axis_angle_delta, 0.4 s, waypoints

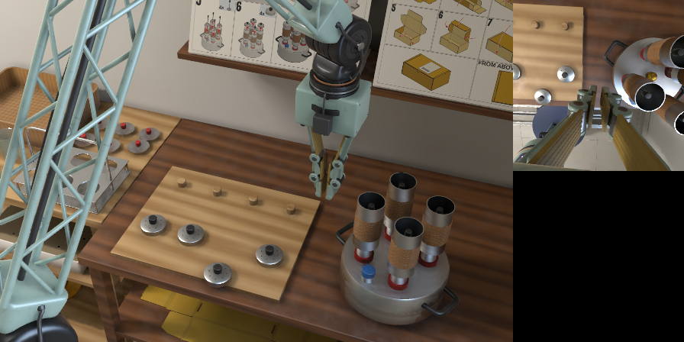R 588 -326 271, 0 -1 -100, -9 -100 1, 9. Camera -392 -537 1145, 72 27 -64, 34 -94 0

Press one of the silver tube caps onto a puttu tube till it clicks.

position: 0.0 6.2 -7.9; rotation: 0.82 -0.57 -0.03 0.7; gripper: 4.2
